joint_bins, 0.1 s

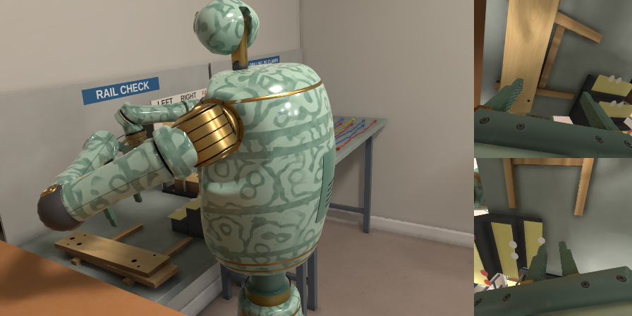R joints 77 37 -75 96 132 -128 11, 442 -186 183, -20 -1 -98, 98 4 -21, 22. L joints 68 25 -73 106 107 -104 99, 402 23 158, -4 -27 -96, -15 -95 27, 100. Torso joints 408. Base. Camera -261 952 623, 31 -90 -29, -95 -31 -6

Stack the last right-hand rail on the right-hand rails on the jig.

130 139 122 137 142 133 141 47 132 125 125 118 128 123 123 255 128 128 128 128
